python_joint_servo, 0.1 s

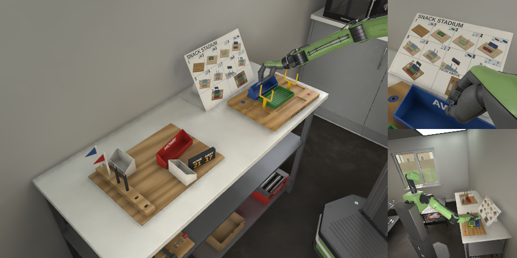R joints -20 59 68 -12 103, 402 -652 952, 46 1 -89, 51 -82 25, 0, tips 15 41 124, 21 53 125, 5 51 125, -12 49 121. Torso joints 877. Base. Camera 1278 632 1917, -27 -71 -65, -93 36 0
arm.servo_j([-0.351, 1.028, 1.181, -0.214, 1.795])
arm.gripper.move(0.000)
arm.move_thumb(0.015, 0.041, 0.124)
arm.move_index(0.021, 0.053, 0.125)
arm.move_middle(0.005, 0.051, 0.125)
arm.move_ring(-0.012, 0.049, 0.121)
torso.move(0.877)
base.move(0.000, 0.000, 0.000)

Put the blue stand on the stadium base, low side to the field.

arm.servo_j([-0.322, 1.008, 1.147, -0.195, 1.778])
arm.move_thumb(0.016, 0.078, 0.102)
arm.move_index(0.018, 0.026, 0.111)
arm.move_middle(0.005, 0.045, 0.122)
arm.move_ring(-0.011, 0.041, 0.118)
base.move(0.000, 0.000, 0.001)
